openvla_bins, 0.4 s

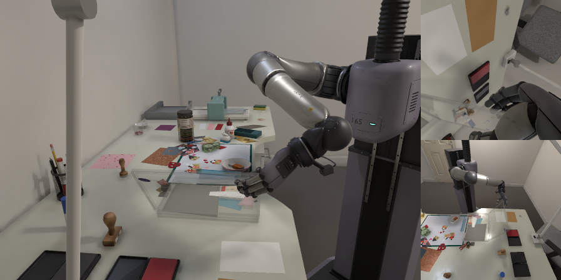R 86 93 659, -64 23 73, -52 57 -64, 40, tips 12 13 104, 18 65 105, 3 65 105, -10 66 103. Camera 487, -4 -94 -34

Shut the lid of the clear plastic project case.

130 99 159 113 174 94 124 128 128 128 128 128 128 128 128 128 128 128 127
